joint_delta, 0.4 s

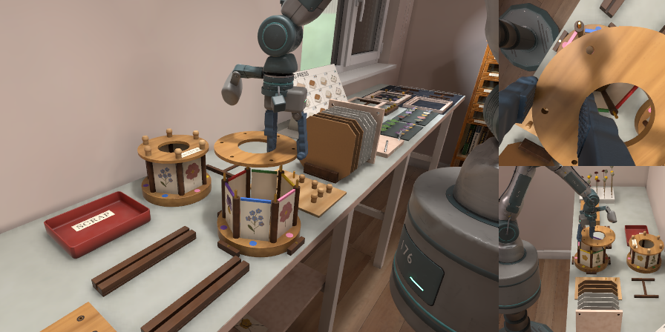R joints 27 20 121 -1 39 87, 425 -203 205, 0 -1 -100, 92 -40 0, 54. Torso joints 225. Base. Camera 530 488 496, -6 -90 -43, -100 6 2

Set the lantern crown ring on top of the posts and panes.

R461505544507454534490 B500500500
